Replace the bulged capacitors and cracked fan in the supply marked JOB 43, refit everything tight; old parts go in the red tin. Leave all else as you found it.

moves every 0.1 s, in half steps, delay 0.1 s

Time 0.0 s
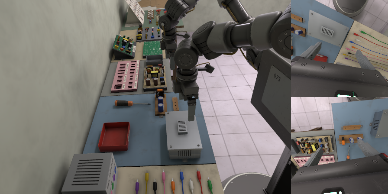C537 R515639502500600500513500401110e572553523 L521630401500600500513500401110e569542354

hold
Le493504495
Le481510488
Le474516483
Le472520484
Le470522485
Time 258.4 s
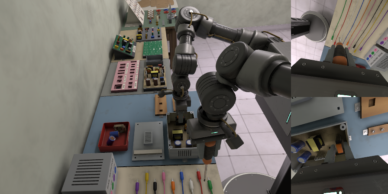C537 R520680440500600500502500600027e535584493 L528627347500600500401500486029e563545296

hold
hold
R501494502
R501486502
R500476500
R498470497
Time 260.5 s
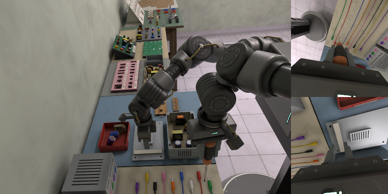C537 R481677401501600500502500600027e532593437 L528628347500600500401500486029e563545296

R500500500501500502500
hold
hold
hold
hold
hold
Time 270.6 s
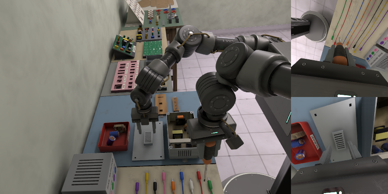C537 R481679421500600500600500498052e528592458 L528628347500600500401500486029e563545296

R501538502
R500542500
R500540500
R502532499501500502500
R500518500
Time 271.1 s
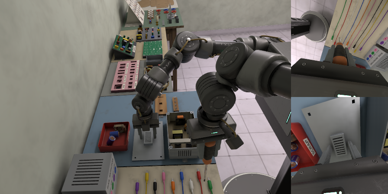C537 R481689421500600500600500498052e527598458 L528628347500600500401500486029e563545296

hold
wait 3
R500500500500500500460
R500500500500500500460
R502500499500500500460
R500498500500500500460
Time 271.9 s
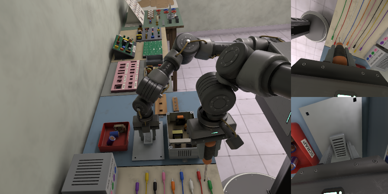C537 R481690421500600500600500498040e527599458 L528628347500600500401500486029e563545296

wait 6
R503498501
hold
hold
hold
R500492500
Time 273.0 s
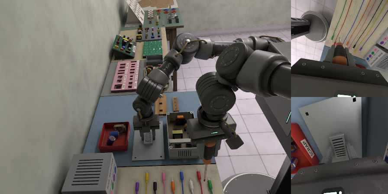C537 R481690421500600500600500498040e527599458 L528628347500600500401500486029e563545296

R500486500
R500478500
R502474499
R502468499
R500460500
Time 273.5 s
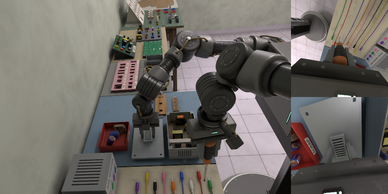C537 R481684421500600500600500498040e527595459 L528628347500600500401500486029e563545296

R500440500
R503424501
R519430501
R541450499
R564472500e511466547
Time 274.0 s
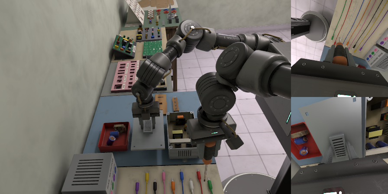C537 R485669421499600501600501498040e530585462 L528628347500600500401500486029e563545296

R580488498e513466550
R589498498499500498500e514466545
R591500498e511476540
R591498498e509486536
R589500498e507492528
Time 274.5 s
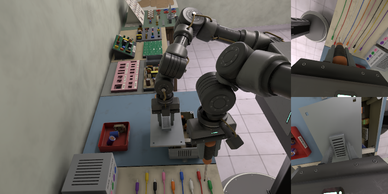C537 R507668421499600500600501498040e533578473 L528628347500600500401500486029e563545296

R575510498e502500520
R556520498e497508511
R533516497
hold
R502500499
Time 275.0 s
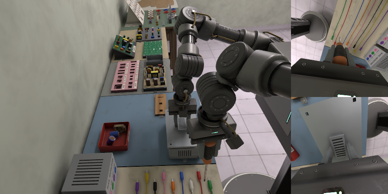C537 R520671420500600500600500498040e533579476 L528628347500600500401500486029e563545296

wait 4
R500500500
hold
hold
hold
R500506500
R500512500500502500500
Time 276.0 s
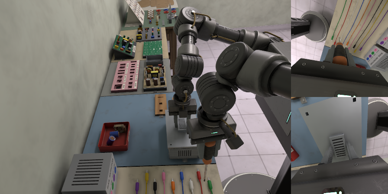C537 R520671420500600500600500498040e533580476 L528628347500600500401500486029e563545296

R500514500
R500514500
hold
hold
hold
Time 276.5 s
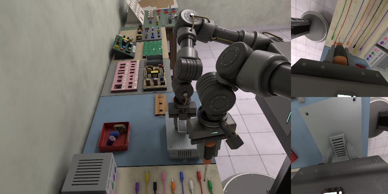C537 R520674420500600500600500497040e532582476 L528628347500600500401500486029e563545296

R500502500500500500513
hold
hold
hold
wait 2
R501494502
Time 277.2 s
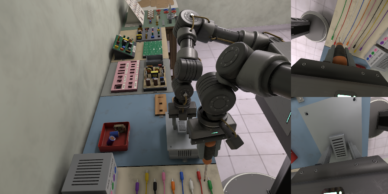C537 R520675420500600500600500497053e532582476 L528628347500600500401500486029e563545296

R501488502
R500480500
R500478504
R500478537
R501484573
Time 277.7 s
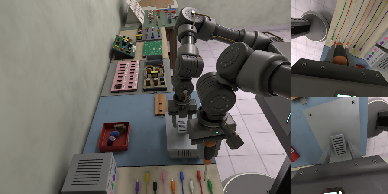C537 R520670423499600500600501497053e533579479 L528628347500600500401500486029e563545296

R501492603e527490591
R500498617
R499500618
R499500618
R500500617
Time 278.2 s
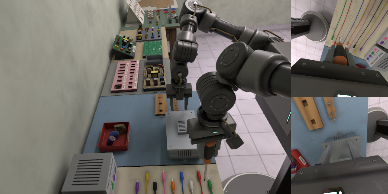C537 R519669452499600500600501497053e542579505 L528628348500600500401500486029e563545296

R501498619e553504589
R500500617e557504583
R500504613e554510575
R499518599e545520562
R500534581e531528547
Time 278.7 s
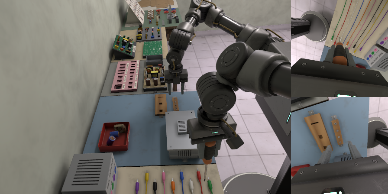C537 R519671481500600500600500497053e556582526 L528627348500600500401500486029e563545296

R501552557e516536532
R501564541e506540522
R500564523
R500558512500502500500
R499542503
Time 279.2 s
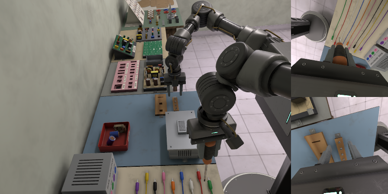C537 R519686491500600500600500497053e557592532 L528628348500600500401500486029e563545296

R500526500
R502512499
R502504499
hold
hold
hold
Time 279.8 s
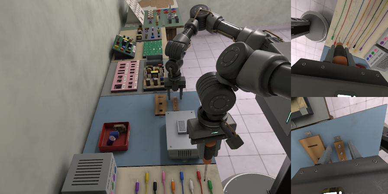C537 R519689491500600500600500497053e556594532 L528628348500600500401500486029e563545296

R498498501
hold
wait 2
R500500500500500500460
R500500500500500500460
R502500499500500500460
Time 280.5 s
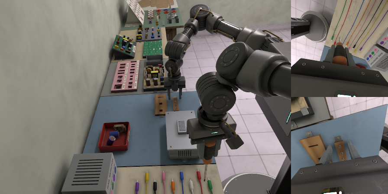C537 R519689491500600500600500497034e556594532 L528628348500600500401500486029e563545296

R502500499500500500466
hold
hold
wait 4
R500492500
R500482500
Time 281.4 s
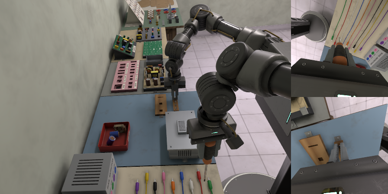C537 R519689491500600500600500497008e556594532 L528628348500600500401500486029e563545296

R500470500
R500464500
R499468498
R500476500
R500488500
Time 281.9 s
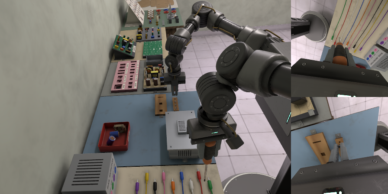C537 R519682491500600500600500497008e558590532 L528628347500600500401500486029e563545296

hold
hold
R502484492
R503466482e500470488
R505444469e499458482
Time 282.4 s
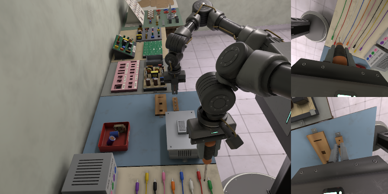C537 R519678490500600500600500497008e558587531 L528628348500600500401500486029e563545296

R506432455
R510444432
R513466410
R514486393
R516496383e447480420
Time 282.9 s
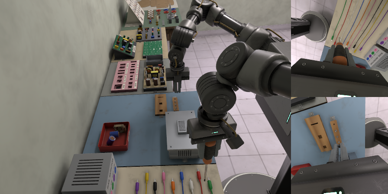C537 R522666471500600500600500497008e552578520 L528628348500600500401500486029e563545296

R515498378e448480410
R518498379
R518500379
R518500379
R515500378e464492389
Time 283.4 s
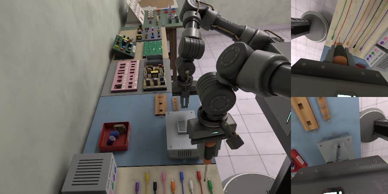C537 R526666439500600500600500497008e539575495 L528627348500600500401500486029e563545296

R517500377
R518500379
R518500379
R516504383
R515508390e498506393
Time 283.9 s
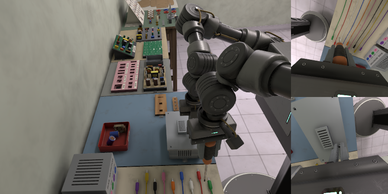C537 R531666407500600500600500497008e534575465 L528628348500600500401500486029e563545296

R512520420
R509528451
R502522480
R500510496
hold
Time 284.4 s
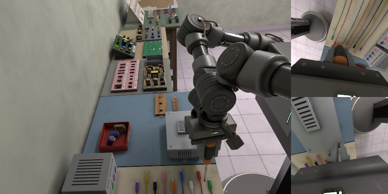C537 R533671395500600500600500497008e533579452 L528628348500600500401500486029e563545296

hold
R500504500
R500512500
R500516500
R501514502500498500500
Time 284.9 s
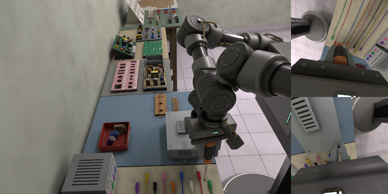C537 R533673395500600500600500497008e533580452 L528628347500600500401500486029e563545296

R500508500
hold
hold
R500500500500500500512
hold
hold
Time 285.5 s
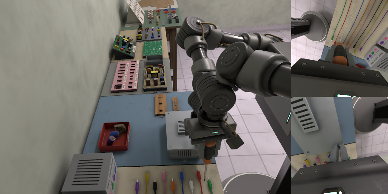C537 R533674395500600500600500497013e532581452 L528628347500600500401500486029e563545296

hold
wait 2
R500494500
R500488500
R500482500
R500478507
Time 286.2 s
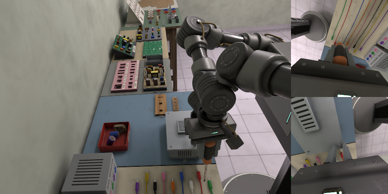C537 R533673395500600500600500497020e533579452 L528628347500600500401500486029e563545296

R496480541
R489486582
R483494611e502486605
R482498621
R481498624
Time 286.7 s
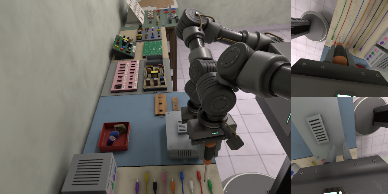C537 R530669412500600500600500497020e534576473 L528628348500600500401500486029e563545296

R483500623
R483500623
R483500623e536500606
R482500621e542500601
R482500621e547506598
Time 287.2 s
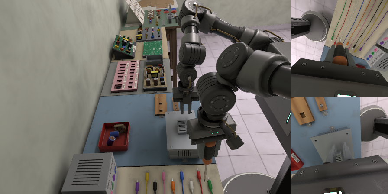C537 R525669445500600500600500497020e541577503 L528628348500600500401500486029e563545296

R482500621e551510593
R482502621e551514586
R484512608e544516569
R487528590
R490548568
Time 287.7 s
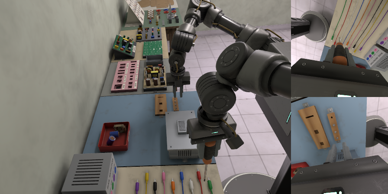C537 R520671475500600500600500497020e554581524 L528627348500600500401500486029e563545296

R492564546
R494568526
R499562514
R500546504
R500530500
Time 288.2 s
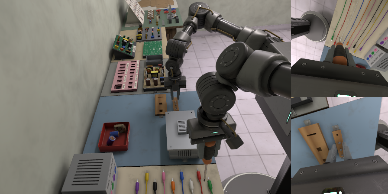C537 R519687484500600500600500497020e553592528 L528628348500600500401500486029e563545296

R500514500
hold
hold
hold
R502500499500500500480
hold
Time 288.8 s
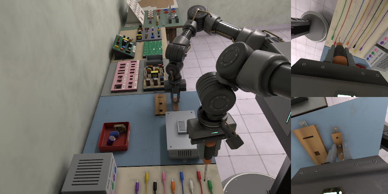C537 R519689484500600500600500497020e552593528 L528628348500600500401500486029e563545296

R500500500
hold
hold
hold
R500492500
R499482498
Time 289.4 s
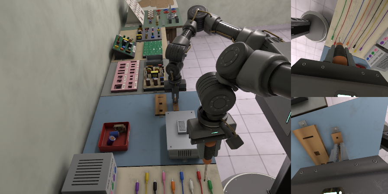C537 R519689484500600500600500497008e552593528 L528628348500600500401500486029e563545296

R500470500
R502462499
R502466499e508474498
R500476500
R500488500
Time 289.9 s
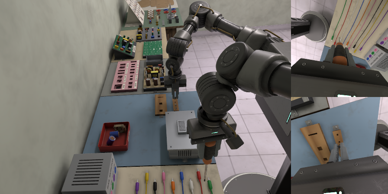C537 R519681484500600500600500497008e554588528 L528628347500600500401500486029e563545296

hold
hold
hold
R499486494
R498470485
R496448472
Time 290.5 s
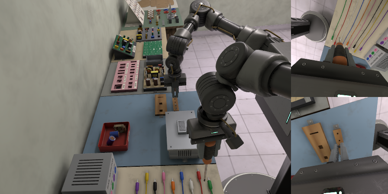C537 R518678483500600500600500497008e554586527 L528628348500600500401500486029e563545296

R494436462
R492444442
R487460422e469466442
R484480403e454474425
R481492391e449486414
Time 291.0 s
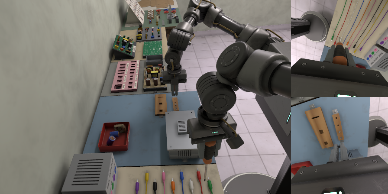C537 R516666466500600500600500497008e548577514 L528627348500600499401500486029e563545296

R484500387e448496410
R483502385e453500407
R483500385e459498401
R484500387
R482498388
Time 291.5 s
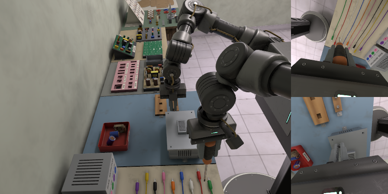C537 R512666436500600500600500497008e536576488 L528628348500600500401500486029e563545296

R482500388
R482500388
R482500388e490504390
R483504390
R484510401
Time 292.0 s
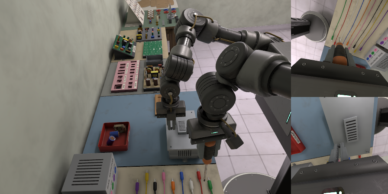C537 R507666407500600500600500497008e532578460 L528628347500600500401500486029e563545296

R489522425
R494528457
R496522481
hold
hold
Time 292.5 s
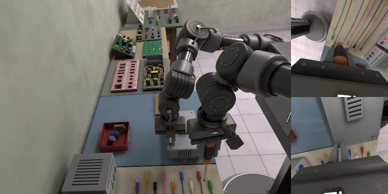C537 R505671396500600500600500497008e532583448 L528628348500600500401500486029e563545296

R501498502
hold
hold
R501506502
R501512502
R500516500
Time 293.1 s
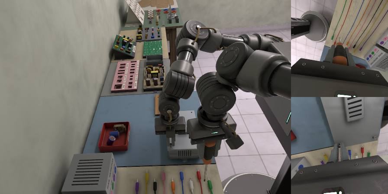C537 R505672396500600500600500497008e532584449 L528628347500600500401500486029e563545296

R500514500
R500508500
hold
hold
R501500502500500500512
hold
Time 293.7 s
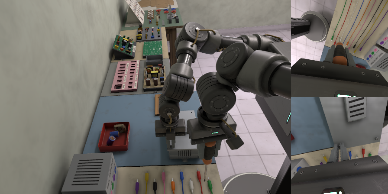C537 R505674396500600500600500497008e531585449 L528628347500600500401500486029e563545296

hold
R500500500
hold
hold
hold
R500494500
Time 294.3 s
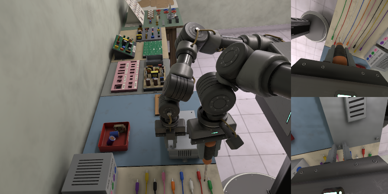C537 R505674396500600500600500497020e531585449 L528628347500600500401500486029e563545296

R500488500
R500482500
R501478506
R506478538
R513484575e501474578
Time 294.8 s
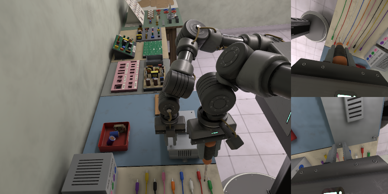C537 R506670398500600500600500497020e532582452 L528628347500600500401500486029e563545296

R518492603
R519498614
R520500615
R520500615
R520500615e525492608
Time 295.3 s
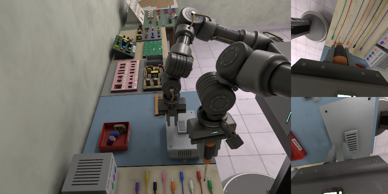C537 R510669427500600500600500497020e533579481 L528628347500600500401500486029e563545296

R522500614e531492602
R522498614e537494601
R520500615
R520502615
R519504609
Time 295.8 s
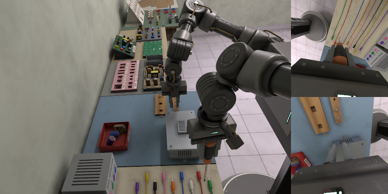C537 R515669457500600500600500497020e543579508 L528628347500600500401500486029e563545296

R515518595
R513534575e530522557
R510554557e516530539
R507564540
R504562523
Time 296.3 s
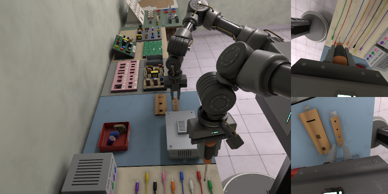C537 R518679476500600500600500498020e550586522 L528627348500600500401500486029e563545296

R503556510
R501540502
R500528500
hold
R500504500
